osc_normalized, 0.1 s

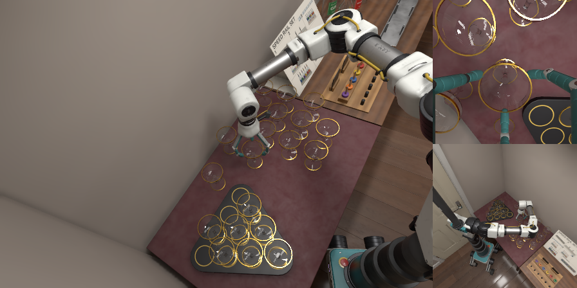R 465 -404 122, 0 0 -100, -3 100 0, 82, tips 0 -47 199, 41 24 199, -42 24 199. Base. Camera 378 147 1069, 21 -51 -83, -98 -7 -20

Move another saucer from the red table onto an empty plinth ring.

[0.015, 0.034, 0.066, 0.000, 0.000, 0.000, 0.23, 0.000, 0.000, 0.000, 0.000, 0.000, 0.000, 0.000, 0.000, 0.000, 0.000, 0.000, 0.000]
